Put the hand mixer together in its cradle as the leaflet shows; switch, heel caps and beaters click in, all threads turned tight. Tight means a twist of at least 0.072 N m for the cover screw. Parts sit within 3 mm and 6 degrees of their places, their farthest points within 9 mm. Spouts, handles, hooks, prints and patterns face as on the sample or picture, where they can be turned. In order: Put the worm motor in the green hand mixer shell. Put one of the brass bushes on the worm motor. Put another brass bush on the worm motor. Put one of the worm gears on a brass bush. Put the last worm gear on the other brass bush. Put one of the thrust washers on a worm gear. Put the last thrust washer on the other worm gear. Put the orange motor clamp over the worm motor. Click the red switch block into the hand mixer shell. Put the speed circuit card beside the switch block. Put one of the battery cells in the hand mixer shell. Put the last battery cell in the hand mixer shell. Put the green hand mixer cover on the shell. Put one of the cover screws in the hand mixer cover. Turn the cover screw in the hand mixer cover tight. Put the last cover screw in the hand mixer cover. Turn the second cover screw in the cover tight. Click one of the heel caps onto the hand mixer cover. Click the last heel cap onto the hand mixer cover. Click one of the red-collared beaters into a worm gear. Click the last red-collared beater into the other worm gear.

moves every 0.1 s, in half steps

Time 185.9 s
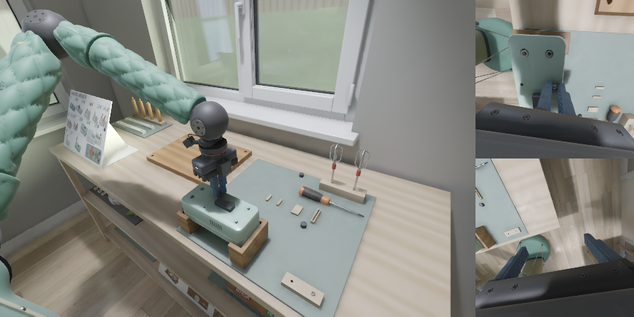C532 R580562284500600500575500434110e550517161 L482607373500600500574500567008e375505422

L496498500500550500500
L496500500500580500500e507540526
L497500501500602500500
L497498501500610500500e507552530
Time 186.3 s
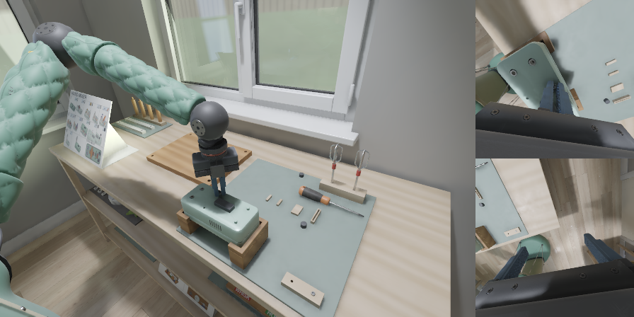C532 R580562284500600500575500434110e550517161 L482607373500600500599500512008e374512426

L497498501498612499500e506550528
L497498501498612499500
L497498501500614500500e510548525
L497498501500612500500
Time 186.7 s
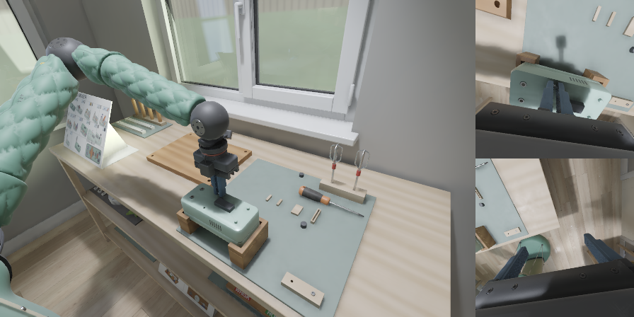C532 R580562284500600500575500434110e550517161 L482607373499600500577500436008e374522432

L497498501500612500500e511542519
L497498501500614500500
L497498501500614500500e510540516
L497498501500612500500
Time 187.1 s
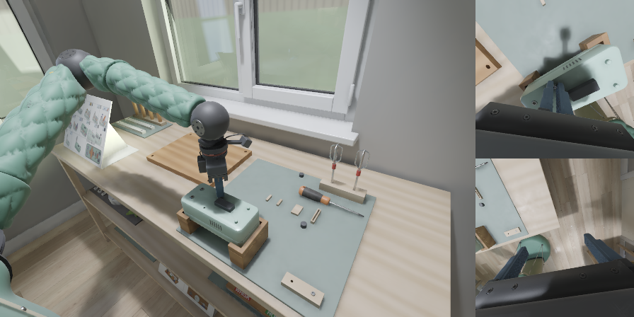C532 R580562284500600500575500434110e550517161 L482607373499600500506500400008e375530435

L496498500500612500500e508538515
L496498500498612499500
L496498500498614499500e510536512
L497498501500614500500
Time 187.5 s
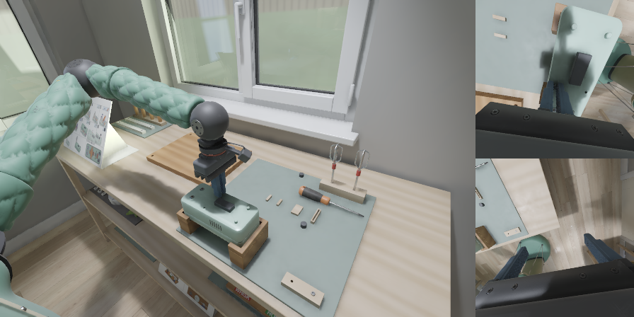C532 R580562284500600500575500434110e550517161 L482607373500600500431500427008e375537438

L497498501500614500500e511532510
L497498501500614500500
L497498501501614498500e509534509
L497498501501612498500
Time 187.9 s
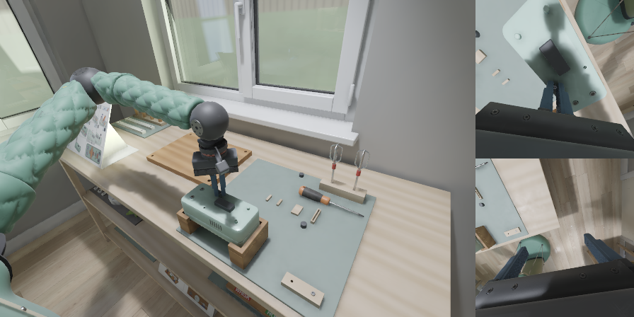C532 R580562284500600500575500434110e550517161 L482607373500600500400500501008e376544440

L497498501500610500500e509532509
L497498501500612500500
L497498501500612500500e510530507
L497498501501614498500
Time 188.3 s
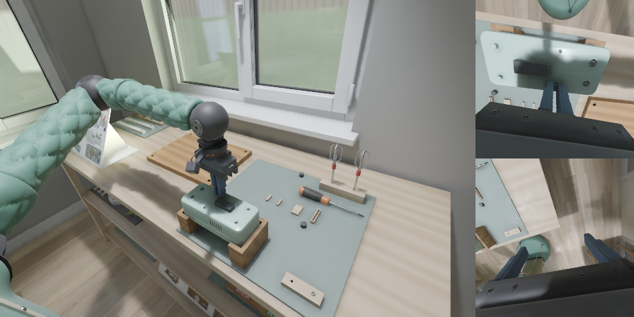C532 R580562284500600500575500434110e550517161 L482607373500600500432500573008e377550442

L496498500500612500500e508528506
L496498498500614500500
L496498498500610500500e509524505
L496498498500592500500
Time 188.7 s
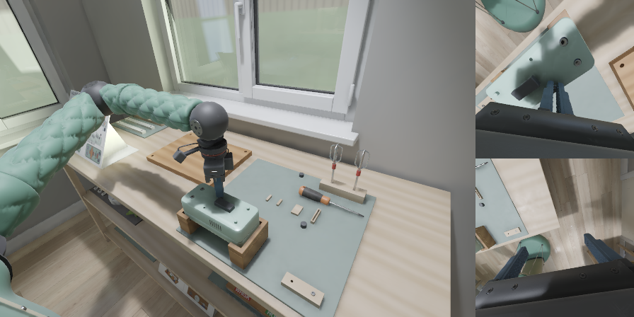C532 R580562284500600500575500434110e550517161 L482607373500600500504500600008e377555443

L498498499500570500500
L497498501500540500500
hold
hold
